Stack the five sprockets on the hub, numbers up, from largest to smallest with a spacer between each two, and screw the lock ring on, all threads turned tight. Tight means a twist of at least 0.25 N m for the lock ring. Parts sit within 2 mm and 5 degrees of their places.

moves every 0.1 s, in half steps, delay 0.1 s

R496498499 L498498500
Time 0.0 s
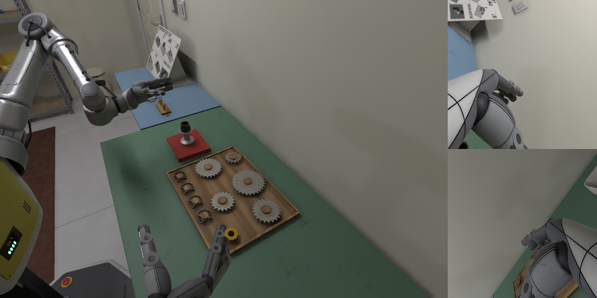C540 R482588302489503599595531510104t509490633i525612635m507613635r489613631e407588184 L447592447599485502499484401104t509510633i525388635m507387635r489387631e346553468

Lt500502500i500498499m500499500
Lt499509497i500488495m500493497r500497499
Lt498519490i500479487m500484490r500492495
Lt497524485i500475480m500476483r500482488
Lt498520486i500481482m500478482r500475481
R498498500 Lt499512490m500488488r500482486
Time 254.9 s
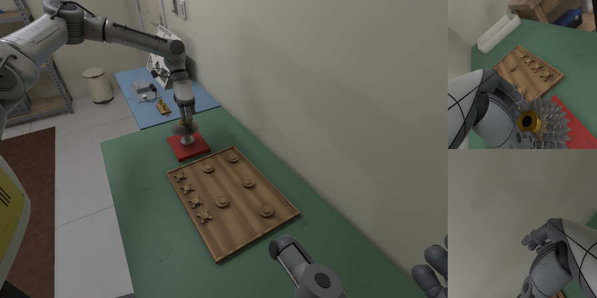C540 R524537266489503599595531509104t509490633i525612635m507613635r489613631e448537148 L459630449500600500463500593029t515474634i525427635m506430635r489455563e380540448

L492498498500530500500t501471491r500499498
L492498498500556500500t501471491e542530504
L494498499500572502500t501471491r500498499e553534500
L496498499501570502500t501471490
L494498499501546502500t500472491
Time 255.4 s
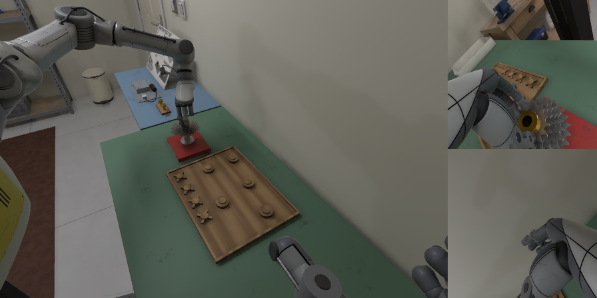C540 R524537266489503599595531509104t509490633i525612635m507613635r489613631e448537148 L459629449501600499501501600029t515473634i525426635m505431635r489454560e387544448

Lt500472491i498519494m501510496
L487498501t500472491
Lt499472491
Lt499479494i499515496m501507497
L487498501501500502500t500493498i500505499m500502499
L487496501501496502500t500501500i500499500m500499500
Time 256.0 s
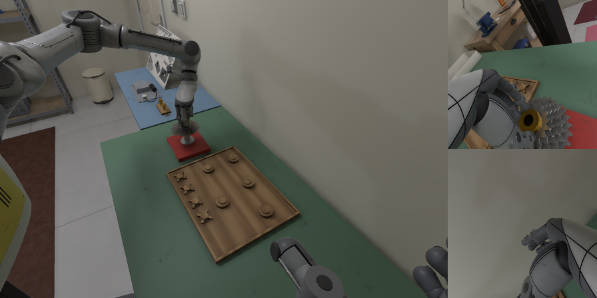C540 R524537266489503599595531509104t509490633i525612635m507613635r489613631e448537148 L460630449501600500514500599028t515473634i525426635m505432634r489453560e391547448

L489496502501494502500
L491496502500486500500i500499500
L496498501500452500500t500500499i500499500m500502499
L498500500500414500500t500502500i500497500m500500499
L498500500500394500500t499503500i500496500m500496499r500501503
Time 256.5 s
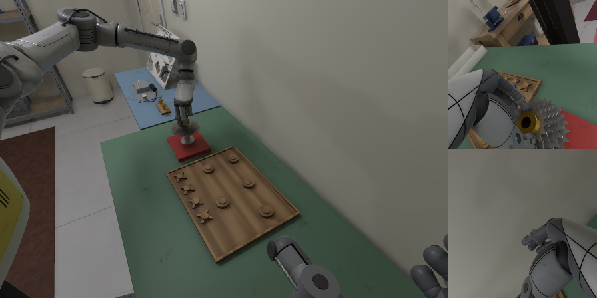C540 R524537266489503599595531510104t509490633i525612635m507613635r489613631e448537148 L458629449500600500498500600034t514476634i525424636m505427636r489453560e387545448

L496498499500390498500i500497500m501494499r500503506
L498496500500388498500t500501501m502493500r500503507
L498496500500396498500t500499501m501497501r500502507
L500498498501432496500i501500500
L501498496501472496500t500499500r500500503
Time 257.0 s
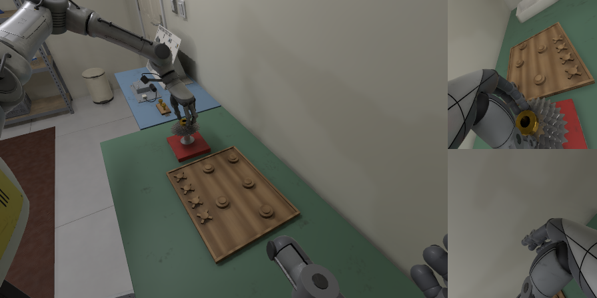C540 R523537266489503599595531510104t509490633i525612635m507613635r489613631e448537148 L458629449498600500419498558042t514479634i525421636m507420635r489456568e372530445

Lr500500502
hold
hold
hold
L499498498500502498500t500497500i500502500m500502500
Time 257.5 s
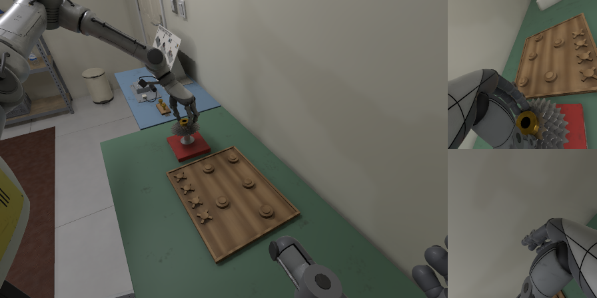C540 R524537266489503599595531510104t509490633i525612635m507613635r489613631e448537148 L459629449499600500412499548041t514478634i526421636m506420636r489457571e370527445

L498498500500506500500t501494500i500505500m500505500
L498498500500508500500t500498500i500505500m500505500
L499498498500508500500i500506500m500505500
L499498498500508500500t500501500i500506500m500505500
L497498497500510500500i500501500m500506500
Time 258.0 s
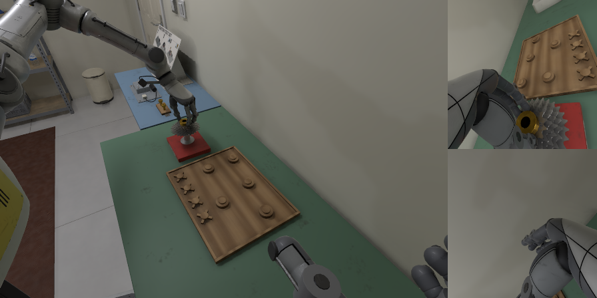C540 R524537266489503599595531509104t509490633i525612635m507613635r489613631e448537148 L459629449500600500415500552035t514477635i526426636m506425636r489457571e371528445

L496498499500508500500t501487497i499505498m500505498r500500499
L496500499500512500500t503474493i498510497m500509496r500500497
L496500499500538500500t504465489i498515495m500513494
L496498499500564500500t503468490i498516495m500514494r500500497e536540513
L499498498500578502500t503469490i498517495m500515494r500500497
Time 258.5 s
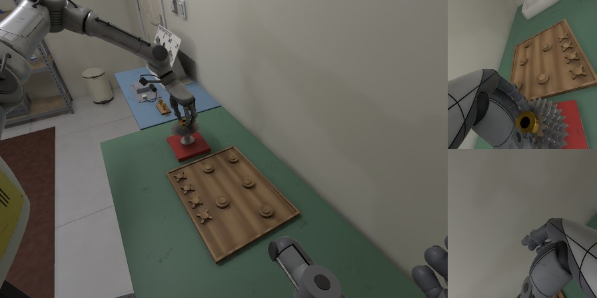C540 R524537266489503599595531509104t509490633i525612635m507613635r489613631e448537148 L458630449500600501424500565030t515474634i526427635m506427635r489457569e372531446

L499498498500576502500t503470490i497517495r500500497
L497498497500550502500t503469490r500500497
L493498496500522502500t503469490m501512495r500499497
Lt502469489i498519494r500499497
Lt502469489m501510495r500499497
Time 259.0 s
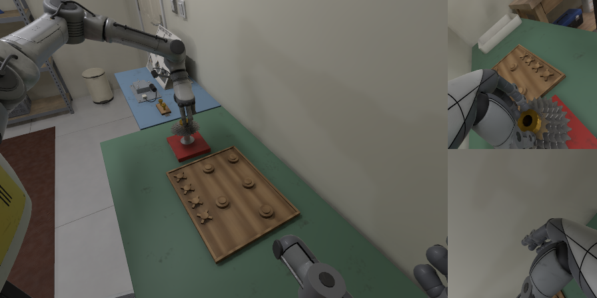C540 R524537266489503599595531509104t509490633i525612635m507613635r489613631e448537148 L459630449500600500463500593029t515473634i526426636m505431635r489456564e380539448

L491498496500506502500t502469489
L491498496500530502500t502469489r500499498
L491498496500556500500t502470490e542528504
L491498496502572500500t502470490m500512495r500498499
L494498499502570500500t502469490i497518495
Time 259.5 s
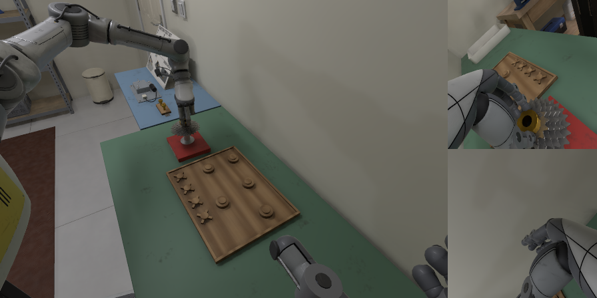C540 R524537266489503599595531509104t509490633i525612635m507613635r489613631e448537148 L459630449500600499481501598029t515474634i527427636m506429634r489455561e384542448

L496498499501546502500t502469490i497516495
Lt502469490i497517495
Lt502469489i497518494
Lt502469490
Lt502469490
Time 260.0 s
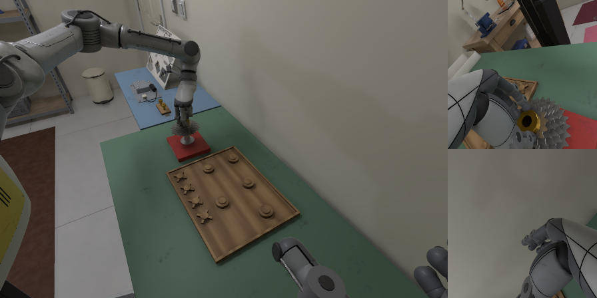C540 R524537266489503599595531509104t509490633i525612635m507613635r489613631e448537148 L459629449500600500514500599029t515474634i526427636m505430634r489453560e390547448

Lt501469490
Lt501469490
Lt501469490
Lt501469490
Lt501471491i497517495m501511496
L494498501500498500500t500485497i499508498m501505498
L494498501500496500500t500501500i501500500m500501500
L494498501500494500500i500499500m500499500
L494498501502492500500
